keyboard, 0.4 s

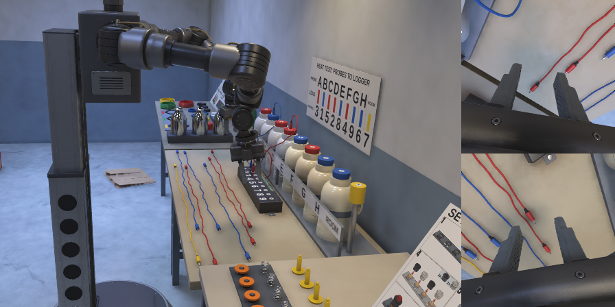R 98 542 1411, 21 98 -5, 97 -21 -12, 42. L 27 547 2040, 0 99 16, -82 9 -57, 42. Base. Camera 1460, 1 31 95, 100 -5 0

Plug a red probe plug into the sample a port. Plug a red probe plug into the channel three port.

R> d4 f34 s60 k15 q5 j5 L> a34 f43 s4 i11 e8 j8
